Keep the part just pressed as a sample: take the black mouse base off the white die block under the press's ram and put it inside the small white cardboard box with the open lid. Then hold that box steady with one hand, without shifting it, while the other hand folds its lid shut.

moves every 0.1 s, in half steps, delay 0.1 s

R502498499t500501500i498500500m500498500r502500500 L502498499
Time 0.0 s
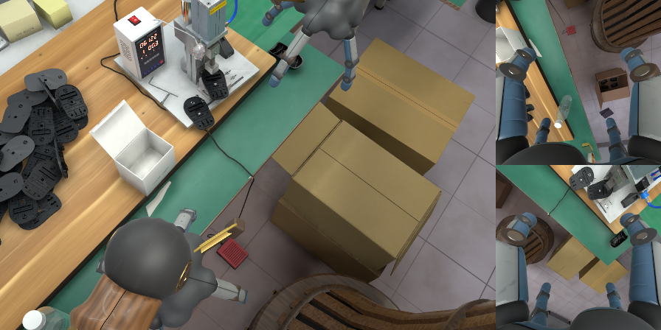C564 R543680403489599503564505576195t500390679i609500679m500609679r391500679e652633413 L482678281501599511598501482195t500610679i610500679m500390679r390500679e451603174

Rt500503501i493500502m500493502r507500502
Rt500520506i487500504m500487504r513500504
Rt500520506i487500504m500487504r513500504
Rt500520505i487500503m500487503r513500503
Rt500520504i487500503m500487503r513500503
Rt500520502i487500502m500487502r513500502
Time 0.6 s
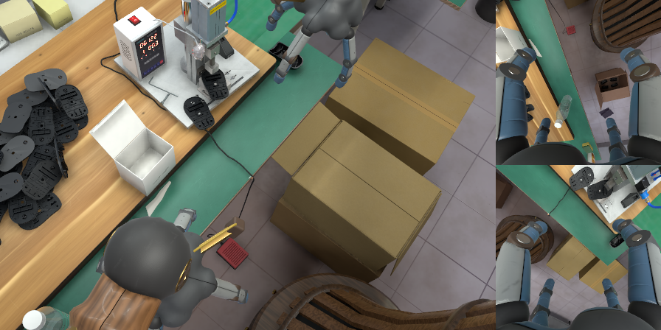C564 R543680404489599503564505576163t500412685i594500683m500594683r406500683e652633413 L482678281501599511598501482195t500610679i610500679m500390679r390500679e451603174

Rt500515501i487500502m500487502r513500502
Rt500509499i487500501m500487501r513500501
Rt500507499i487500501m500487501r513500501
Rt500507498i487500500m500487500r512500500
Rt500508498i487500500m500487500r510500500
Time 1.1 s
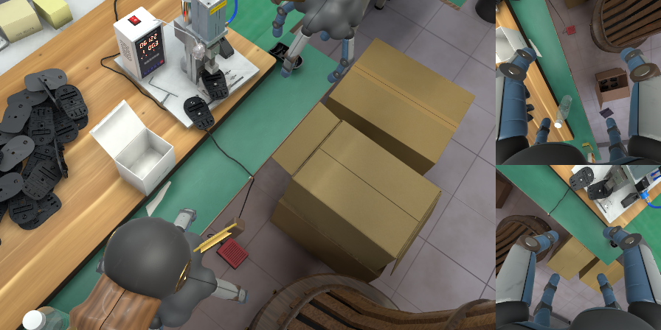C564 R543680404489599503564505576120t500435687i575500686m500575686r425500686e652633413 L482678281501599511598501482195t500610679i610500679m500390679r390500679e451603174

Rt500509497i487500499m500487499r507500499
Rt500509497i487500499m500489499r505500499
Rt500508497i487500499m500492499r504500499
Rt500508496i487500498m500494499r504500499
R503498497t500507496i487500497m500496498r504500498
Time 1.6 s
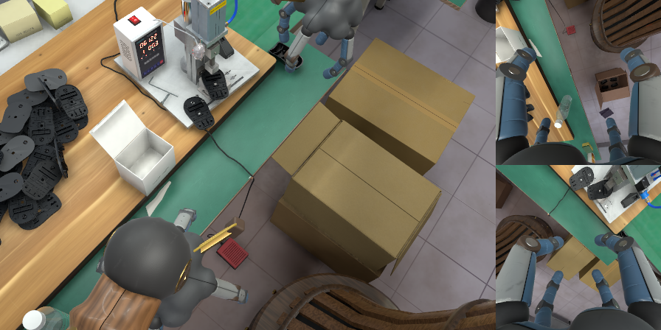C564 R543680404489599503564505576089t500449682i555500685m500557685r437500685e652633413 L482678281501599511598501482195t500610679i610500679m500390679r390500679e451603174

Ri487500497m500497498r504500498
R503498497i487500496m500497498r504500498
Ri488500496m500496498r504500498
Ri488500495m500496498r505500498
Ri488500495m500496498r504500498 Lt500502498i499500499m500501499r501500499
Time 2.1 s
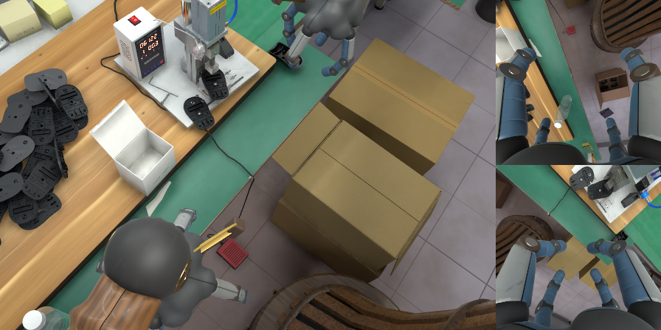C564 R544680403489599503564505576075t500456678i535500680m500550682r444500682e652633413 L482678281501599511598501482195t500610679i610500679m500390679r390500679e451603174

Ri488500495m500496498r504500498 Lt500485505i487500504m500513504r513500504
Ri489500494m500497498r504500498 Lt500484505i487500504m500513504r513500504
Ri489500494 Lt500484505i487500504m500513504r513500504
Ri489500494 Lt500492502i487500503m500513503r513500503
Ri490500493 Lt500495500i487500502m500512502r513500502
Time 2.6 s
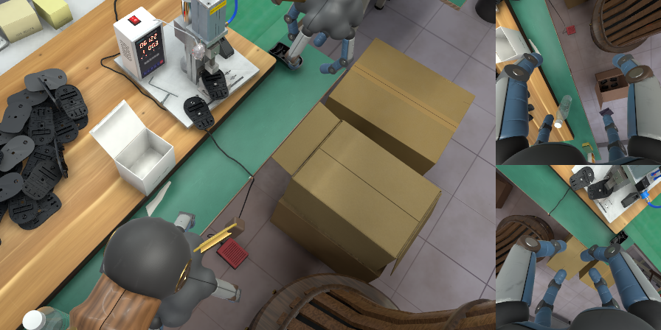C564 R544680403489599503564505576070t500456678i517500671m500545679r450500679e652633413 L482678281501599511598501482172t500595683i597500682m500403682r403500682e451603174

Ri490500493 Lt500496500i487500502m500510501r513500502
Ri490500492 Lt500495500i487500501m500507500r513500501
Ri491500492 Lt500493500i487500501m500506500r513500501
Ri491500492 Lt500494500i490500501m500506500r513500501
Ri491500492 Lt500494500i492500500m500506500r513500500
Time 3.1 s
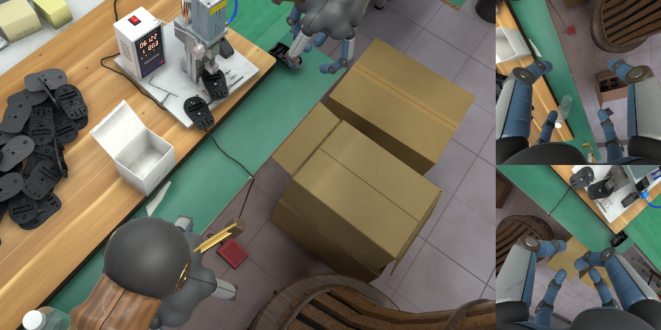C564 R544680403489599503564505576070t500456678i502500660m500545679r450500679e652633413 L482678281501599511598501482148t500585684i577500685m500417684r423500685e451603174

Ri492500491 Lt500493499i495500499m500505499r513500499
Ri492500491 Lt500493499m500504499r513500499
Ri492500491 Lt500493498i497500499m500504499r513500499
Ri493500491 Lt500492498i496500499m500504499r513500498
Ri493500490 L503500497t500492498i496500499m500504499r513500498
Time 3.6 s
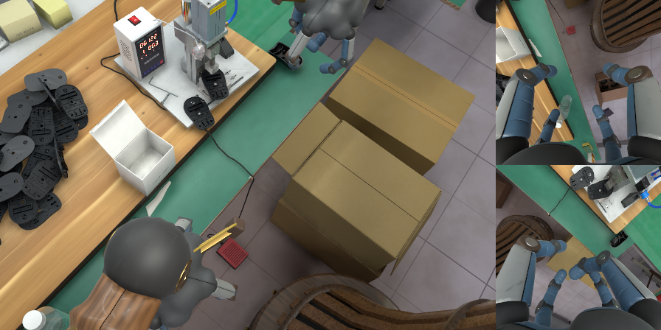C564 R544680403489599503564505576070t500456678i489500647m500545679r450500679e652633413 L482678281501599511598501482129t500574683i568500684m500425683r442500685e451603174

Ri494500490 Lt500492497i496500499m500504499r513500497
Ri494500490 L503498497t500494498i496500499m500504499r513500497
Ri494500490 Li496500499m500504499r512500497
Ri495500490 Li497500499m500504499r512500496
Ri495500490r503500500 Li497500498m500504498r512500495
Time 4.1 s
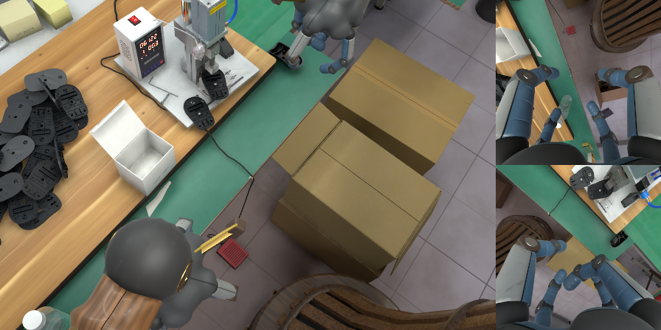C564 R544680403489599503564505576070t500456678i479500632m500545679r450500679e652633413 L482678281501599511598501482112t500563679i562500683m500431682r462500680e451603174

Ri496500491r505500502 Li497500498m500504498r512500495
Ri498500492r505500501 Li497500498m500503498r511500494
Rr507500500 Li496500498m500502499r511500494
Rr509500499 Lr511500494
Rr508500499 Li498500499r511500494
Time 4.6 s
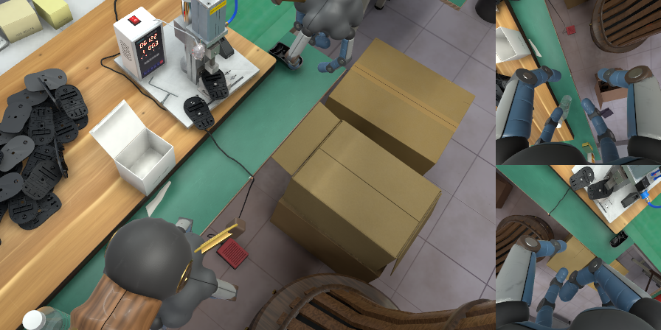C564 R544680403489599503564505576070t500456678i474500619m500545679r456500680e652633413 L482678281501599511598501482106t500563679i557500680m500437679r480500672e451603174

Rr508500499 Lr510500493
Rr509500498 Lr510500493
Rr509500498 Lr510500493
Rr509500498 Lr509500492
Rr509500498 Lr509500492
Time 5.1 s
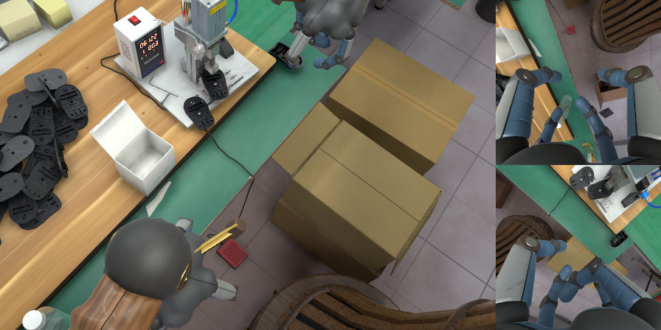C564 R544680403489599503564505576070t500456678i474500618m500545679r469500678e652633413 L482678281501599511598501482106t500563679i555500679m500437679r496500662e451603174

Rr509500498 Lr509500492
Rr509500497 Lr508500492
Rr509500497 Lr508500491
R489516496507504505500r509500496 L488504508503492495500r508500491
R471544494519512513500r509500496 L469510522507482483500r507500491
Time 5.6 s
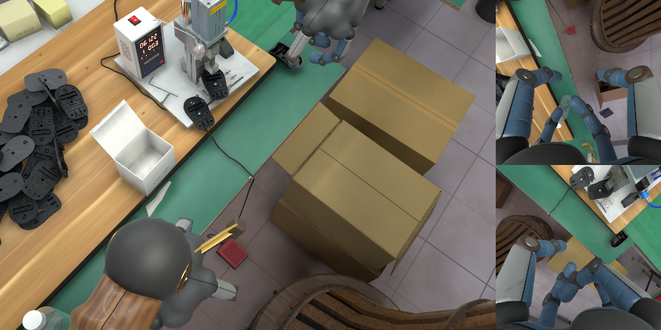C564 R544680403489599503564505576070t500456678i474500618m500545679r482500674e652633413 L482678281501599511598501482106t500563679i555500679m500437679r509500650e451603174

R458562491526516517500r509500496 L457516529509476477500r507500491
R454566490530516519500r508500496e485548476 L454516532509474477500r506500490
R454566490530516519500r508500496 L455516534512472477500r506500490
R455564491528516521500r508500496e479578452 L457516532512472477500r506500490
R455566491528516521500r508500496e480608422 L457516532510474478500r505500490
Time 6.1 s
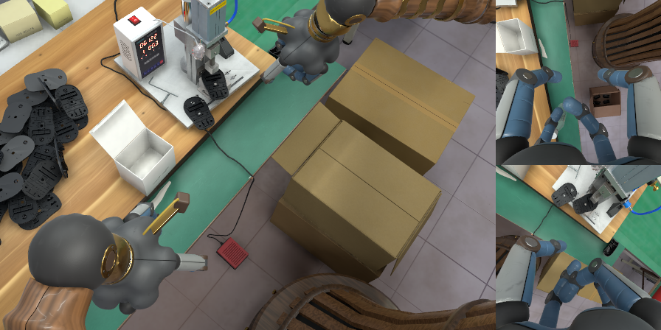C564 R532696403478594527574499567070t500456678i474500618m500545679r495500668e649644407 L472682289518596520598481503106t500563679i555500679m500437679r519500635e454612171

R455566491528516521500r508500495e479614405 L458516534510474478500r505500490
R455566491531516521500r508500495e478608395 L458516534509472477500r504500490
R455568491531518521500r508500495e477600388 L457518532509472477500r502500492
R455568491531518521500r507500495e476590383 L457518532512474477500r501500494
R455568491531516521500e473580380 L458516534512474477500r500500495
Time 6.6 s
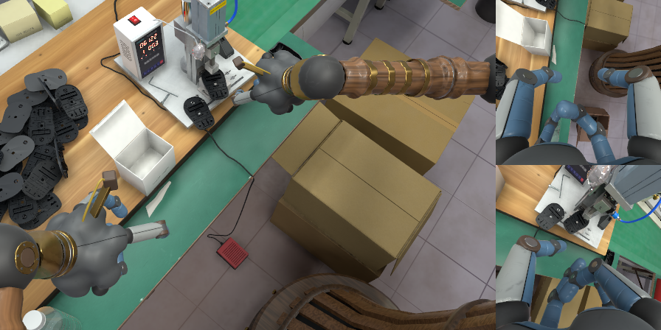C564 R519713402468579553584497554070t500456678i474500618m500545679r507500662e643673382 L460687299532588534588459525106t500563679i555500679m500437679r526500620e457624173

R454568490530516519500e468572377 L458516534510472478500r500500496
R454568492530516519500e461562375 L458518534509472479500r499500496
R467548492523512514500e467540407 L458518534510472478500
R486520493512504508500e485516458 L459516532510472478500r500500499
L461516534510472478500
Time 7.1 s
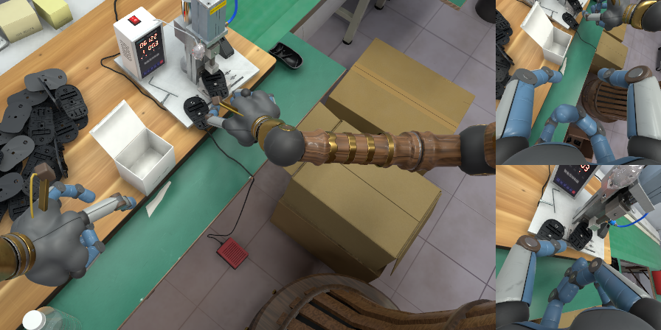C564 R507730401467558575591499541070t500456678i475500617m500545679r509500660e634690351 L448691309540576551567438540106t500563679i555500679m500437679r526500613e461635177

L462516536510472478500
R503500500 L462518536510474478500
L458516534510472478500
L459516532510472478500
L461516534510472478500
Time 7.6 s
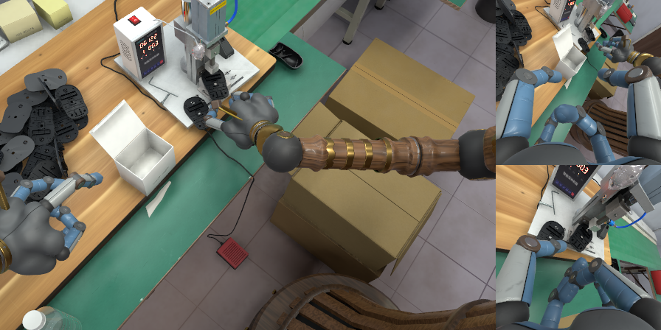C564 R506730401466556576591500541070t500456678i475500617m500545679r509500660e635690351 L436696319541561568540421547106t500563679i555500679m500437679r526500614e464646184

L473512526507480483500
L489504512503490495500
hold
hold
hold
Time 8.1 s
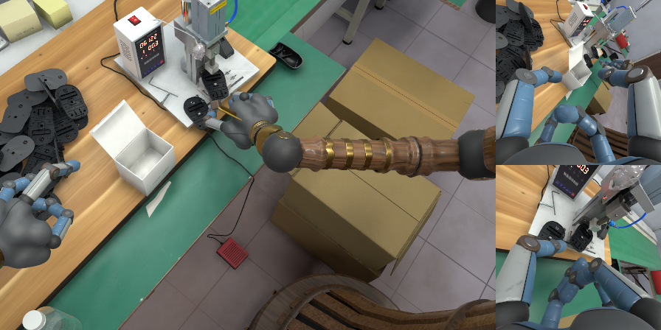C564 R506730401466556576591500541070t500456678i475500617m500545679r509500660e635690351 L429699325537553576523415548106t500563679i555500679m500437679r526500614e467651189

hold
hold
R504500502 L504496502
L505496503
hold
hold
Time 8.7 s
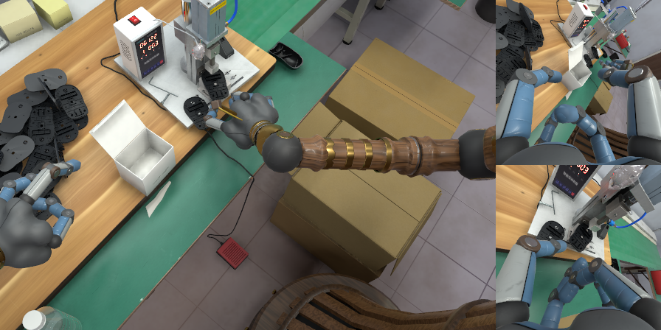C564 R506731401466556576591500541070t500456678i475500617m500545679r509500660e635690351 L429698325537553576523415548106t500563679i555500679m500437679r526500614e467651188

R500500503
R489516518500506500500e471518445
R479532531500510500500e448528410
R478534532500510500500
R481528530501508502500 L502498499
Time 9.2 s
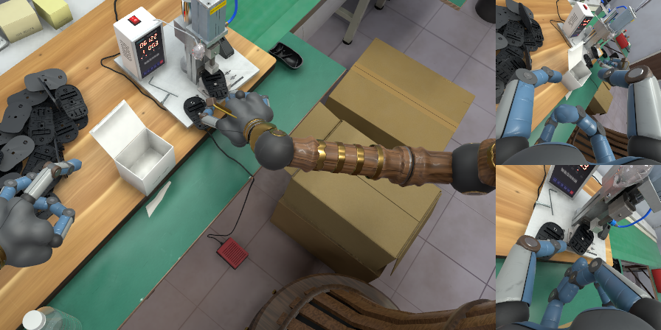C564 R504734405469556577593500537070t500456678i475500617m500545679r509500660e629693341 L429698325537553576523415548106t500563679i555500679m500437679r526500614e467651188

R487520527501506502500e450510424
R494514524e455508420
R496508520
R500504518
R502502509
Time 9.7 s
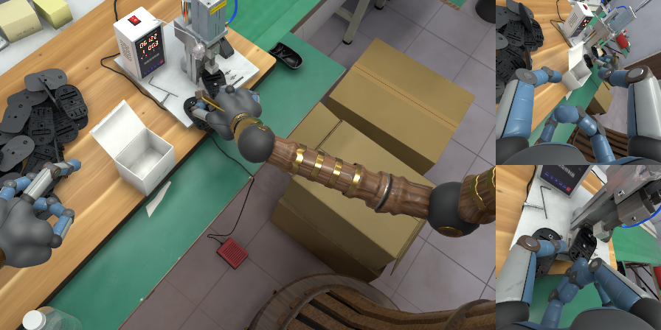C564 R499739413473556578594500533070t500456678i475500617m500545679r509500660e616696320 L429698325537553576523415548106t500563679i555500679m500437679r526500614e467651188

hold
hold
hold
hold
hold
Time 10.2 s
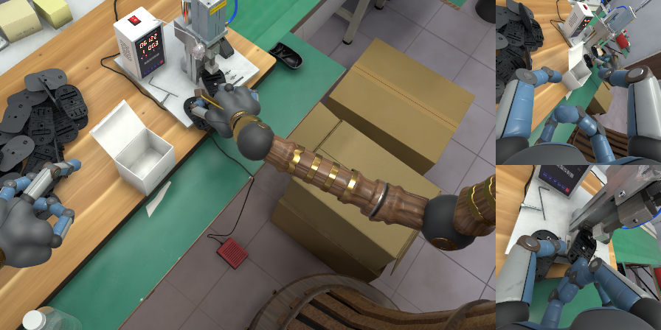C564 R499740414473556578594500533070t500456678i475500617m500545679r509500660e613696316 L429698325537553576523415548106t500563679i555500679m500437679r526500614e467651188

hold
R507498496
hold
hold
hold
hold
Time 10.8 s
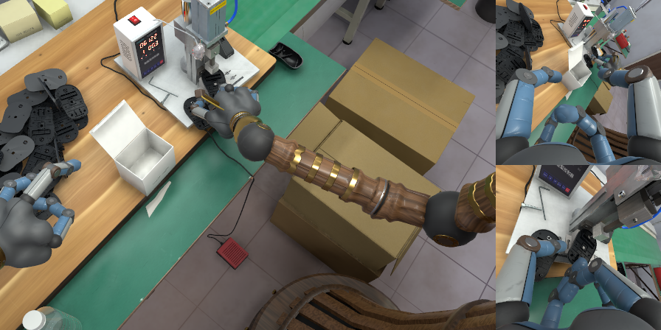C564 R499740414473556579594500533070t500456678i475500617m500545679r509500660e615696317 L429698325537553576523415548106t500563679i555500679m500437679r526500614e467651188

Rt500507501m500496501
hold
Rt500508500m500496501
Rm500495500
Rm500494500
Rm500494499
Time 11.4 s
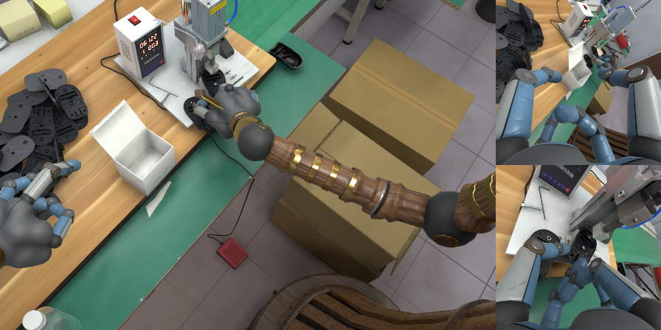C564 R499740414473556579594500533056t500464679i475500617m500540680r509500660e614696317 L429698325537553576523415548106t500563679i555500679m500437679r526500614e467651188

Rm500494499
hold
Rm500496499
Rt500502499m500495499
Rt500504498m500493499
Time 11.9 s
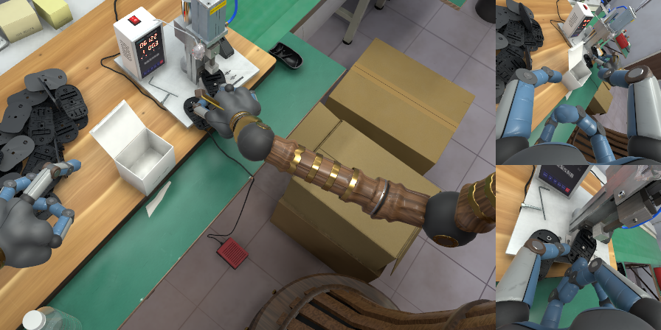C564 R499740414473556579594500533050t500465679i475500617m500534679r509500660e614696317 L429698325537553576523415548106t500563679i555500679m500437679r526500614e467651188

Rt500506497
R506498500t500507497m500493498
R506490498500498503500t500508497e519500534
R509488492500496503500e549496590
R521494490500494500500e560490612
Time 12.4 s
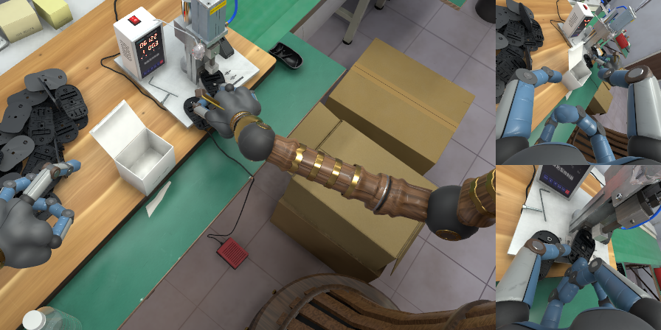C564 R499738413472555578594501534047t500467678i475500617m500534680r509500660e616696321 L429698324537553576523415548106t500563679i555500679m500437679r526500614e467651188

R529494485499488498500e567482608
R536490477497482497500
R540490470496476498500
R541490468496470498500
R538488467495466497500
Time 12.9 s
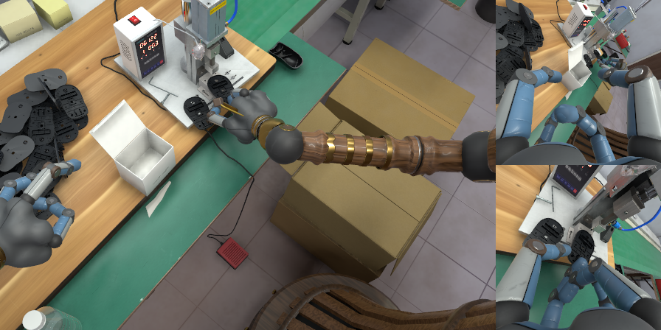C564 R507737407460556573587500549047t500467678i475500617m500534681r509500660e637690350 L429698325537553576523415548106t500563679i555500679m500437679r526500614e467651188

R531484468493466495500
R516474470491468489500
R499466469490470485500
R480454465489474481500
R463446463486478475500e443488547
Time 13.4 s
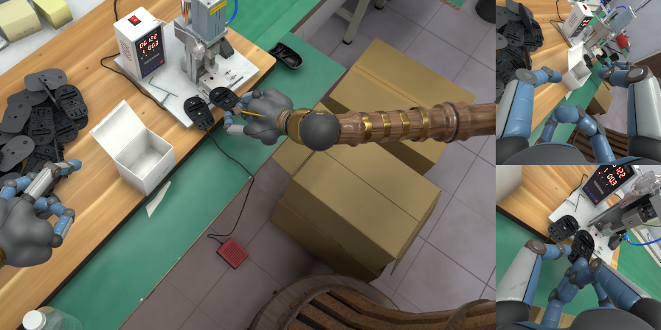C564 R510730398446564555569497572047t500467678i475500617m500534681r509500660e652679368 L429698325537553576523415548106t500563679i555500679m500437679r526500614e467651188

R455442463486482472500
R455444463488484474500e411506513
R459448464489484475500e410504509
R461450467488484476500e408494522
R463452469488486476500e406482531
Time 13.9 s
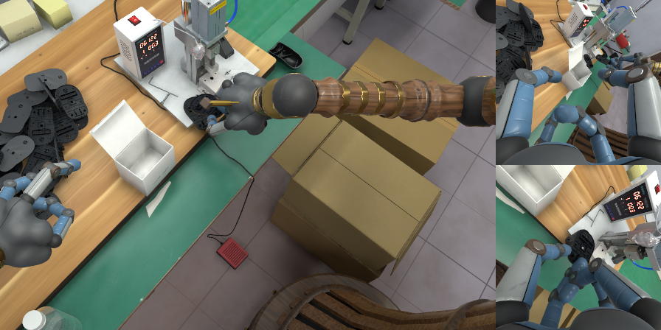C564 R499716388457582538555490583047t500467678i475500617m500534681r509500660e633678376 L429698325537553576523415548106t500563679i555500679m500437679r526500614e467651188

R460454472489486478500e402470537
R457458471489484478500e401454548
R454462471489484475500e395442553
R450468469488484474500e388438544
R445476470486482472500e386438527
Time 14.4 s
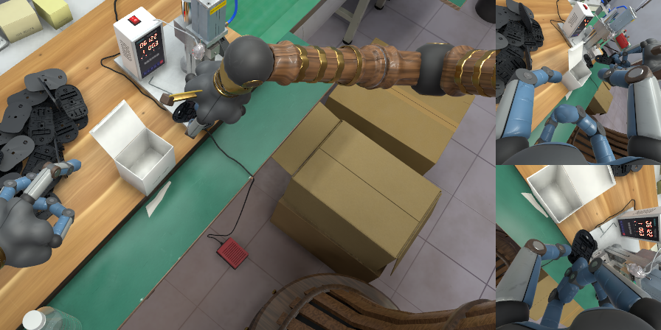C564 R487706379473594523539488591047t500467678i475500617m500534681r509500660e606669387 L429698325537553576523415548106t500563679i555500679m500437679r526500614e467651188

R441482472486482472500e387440513
R441488472486482472500e388440502
R442492473486482472500e390440492
R442492473488482474500e391438483
R441492472488482474500
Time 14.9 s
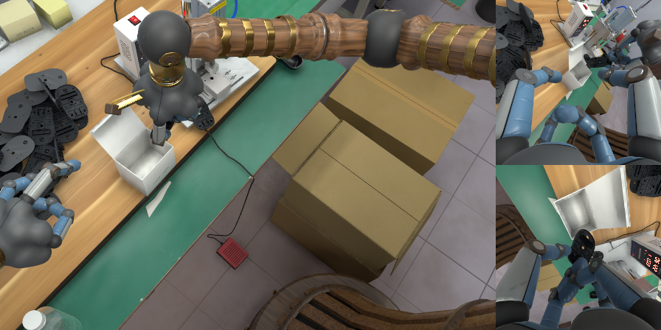C564 R471703370498600509520492598047t500467678i475500617m500534681r509500660e575652390 L429698325537553576523415548106t500563679i555500679m500437679r526500614e467651188

R442490473486482475500
R445490473486482475500
R456492477490486479500
R478496487495494491500
hold
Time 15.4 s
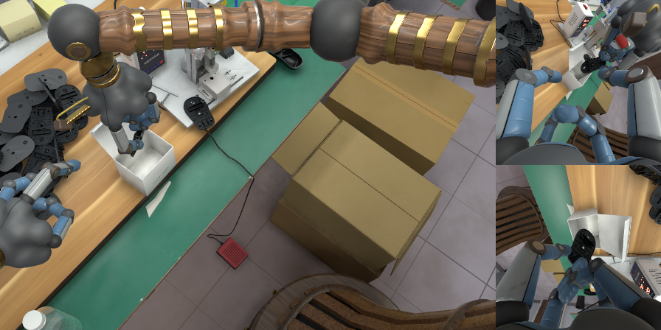C564 R457701363521598499504500600047t500467678i475500617m500534681r509500660e548636378 L429698325537553576523415548106t500563679i555500679m500437679r526500614e467651188

hold
hold
hold
hold
R500498500
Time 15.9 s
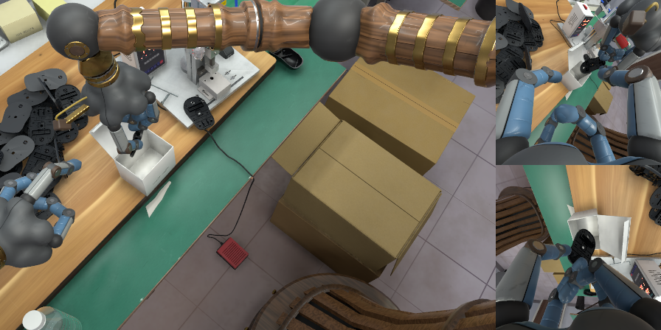C564 R457701363521598499504500600047t500467678i475500617m500534681r509500660e547635378 L429698325537553576523415548106t500563679i555500679m500437679r526500614e467651188

R500498503
hold
hold
R504498499
R504500499
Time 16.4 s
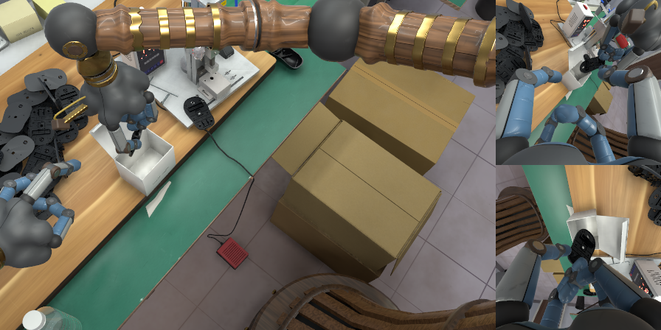C564 R457701363520598499504500600047t500467678i475500617m500534681r509500660e547635377 L429698325537553576523415548106t500563679i555500679m500437679r526500614e467651188

R503522500
R501548502
R503564500e491510481
R503566500
R504562502
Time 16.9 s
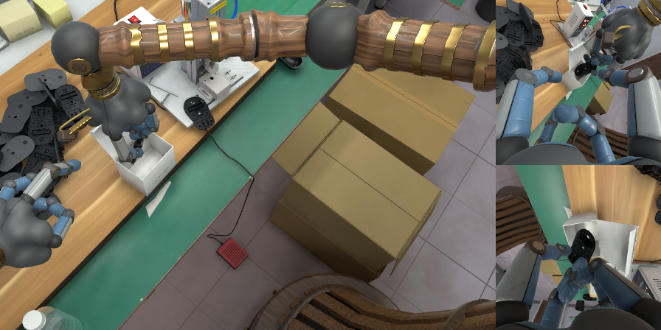C564 R456713363521598499504500600047t500467678i475500617m500534681r509500660e546637375 L429698325537553576523415548106t500563679i555500679m500437679r526500614e467651188

R503558500
R503548500
R503536500
R504528499
R504524499
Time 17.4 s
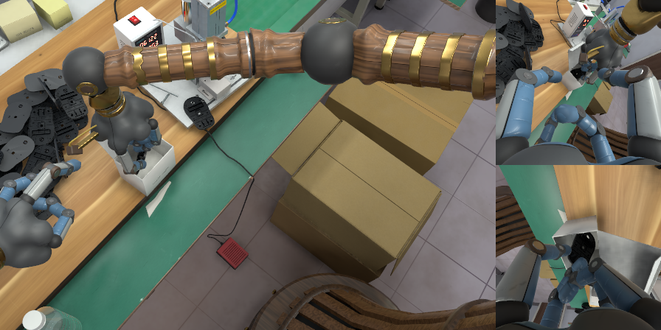C564 R456727364521598499504500600047t500467678i475500617m500534681r509500660e546641370 L429698325537553576523415548106t500563679i555500679m500437679r526500614e467651188

R504512499
R503502500
hold
hold
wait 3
R506496500
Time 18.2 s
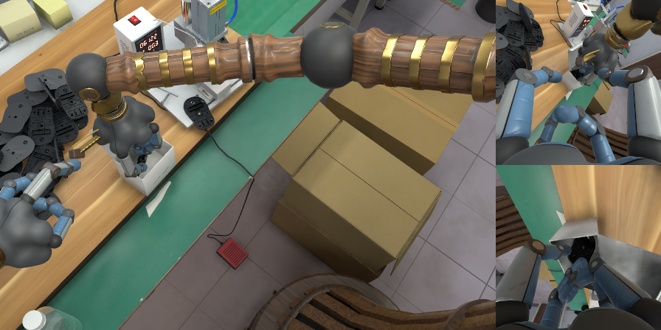C564 R456729363520598499504500600047t500467678i475500617m500534681r509500660e546642369 L429698325537553576523415548106t500563679i555500679m500437679r526500614e467651188

hold
hold
hold
Rt500496500m500504500
Rt500493500m500505500
Rt500492500
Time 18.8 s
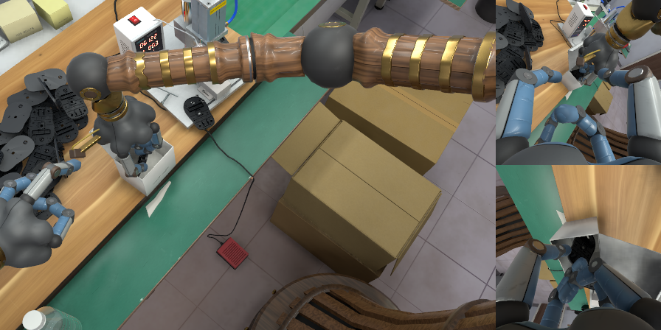C564 R457729363520598499504500600049t500467678i475500617m500535681r509500660e546642369 L429698325537553576523415548106t500563679i555500679m500437679r526500614e467651188

Rt500497501
Rt500501501m500501499
Rt500503501
hold
Rm500501499
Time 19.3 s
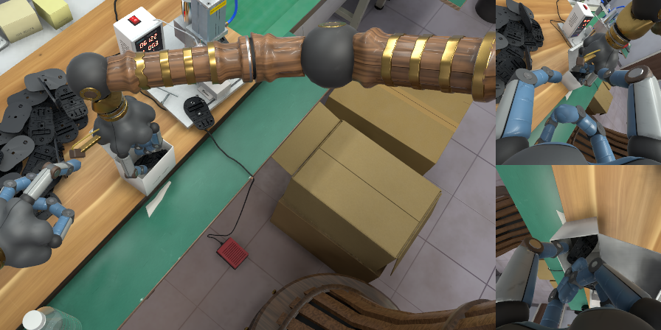C564 R457729363520598499504500600057t500462679i475500617m500539680r509500660e546642369 L429698325537553576523415548106t500563679i555500679m500437679r526500614e467651188

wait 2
R503472500500498503500 L503506500492494488500
R504444502500496506500e509486526 L502514499488486476500
R505434503496492511500e520490538 L502516499485484473500
R506438500492486515500e528498539 L502516499484484472500
R506444500490482519500 L500516500485484473500
